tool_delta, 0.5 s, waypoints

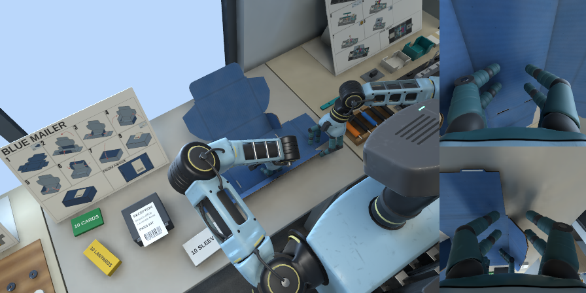R 289 937 563, -26 94 -22, 53 -6 -85, 40, tips 18 -28 131, 19 28 131, -19 28 131, -19 -28 131. L 91 942 518, -20 91 36, -44 -42 80, 39, tips 19 27 131, 19 -28 132, -19 -28 132, -19 28 131. Base. Camera 1752, -5 85 52, 100 6 0

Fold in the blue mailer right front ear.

R430432491507502500500i500500501m500500500r500500500 L500494510499500500526t500500500i500475500m500478500r500500500 B500500500
